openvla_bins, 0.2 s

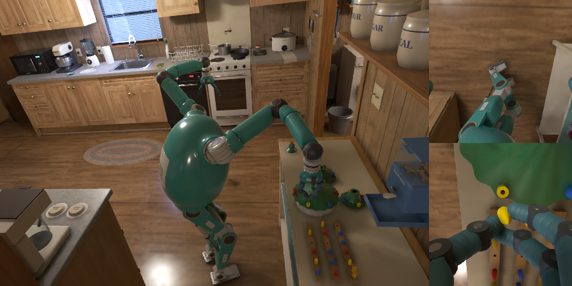R 408 229 1176, 12 84 52, 99 -9 -9, 0, tips 0 -6 144, 12 14 147, -12 0 143. L -38 -338 1941, 11 84 53, 98 -2 -18, 126, tips 0 75 145, 12 -74 147, -12 -74 147. Base. Camera 1000, -12 -84 -53

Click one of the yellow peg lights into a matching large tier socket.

129 125 133 128 128 128 0 128 129 128 128 128 128 128 128 128 128 128 128 128 128 128 255 128 128 128 128 128 128 128 128 128 128 128 128
